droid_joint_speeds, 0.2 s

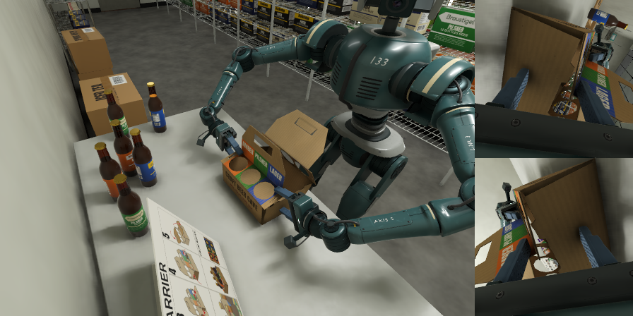R joints 69 47 -99 76 -18 58 -9, 473 -123 883, -10 93 -35, -15 -36 -92, 70. L joints 68 51 -99 84 -17 49 -11, 465 119 882, -1 -93 -36, 12 -36 93, 69. Torso joints 403. Base. Camera 855 501 1507, -39 -65 -65, -86 51 1

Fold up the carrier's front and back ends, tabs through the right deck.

[-0.06, 0.01, 0.05, -0.01, 0.05, 0.01, -0.10, 0.37, -0.06, 0.01, 0.05, 0.01, 0.05, -0.02, -0.09, 0.37, 0.000, 0.000, 0.000, 0.00]
